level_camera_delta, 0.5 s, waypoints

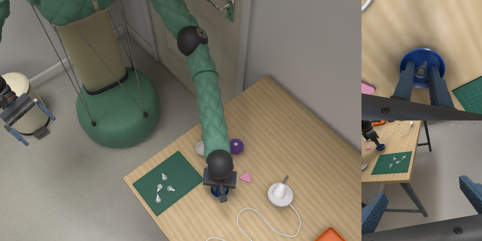R -571 1091 655, 67 51 -54, -64 3 -77, 110. L 32 1328 519, 0 100 1, -99 0 17, 23. Camera 1347, -7 85 52, 100 8 0

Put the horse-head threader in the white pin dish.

R500500500500500500500 L488469500488499496503
